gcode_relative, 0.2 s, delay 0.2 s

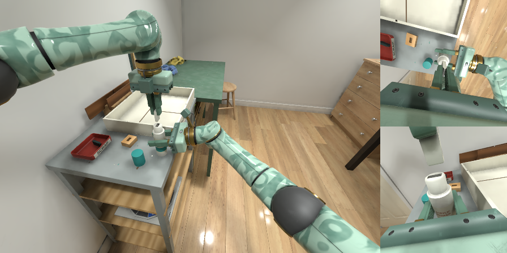R 616 195 71, -2 98 -19, 100 2 1, 39. L 622 173 187, 0 0 -100, -7 -100 0, 8. Base. Camera 219 11 442, 79 11 -60, 13 -99 0

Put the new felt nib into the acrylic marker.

T1 G91 G1 X0.0 Y0.0 Z0.0 A0.0 B0.0 C0.0 S23.8
T2 G91 G1 X-1.1 Y-0.2 Z-0.8 A0.0 B0.0 C0.0 S5.3
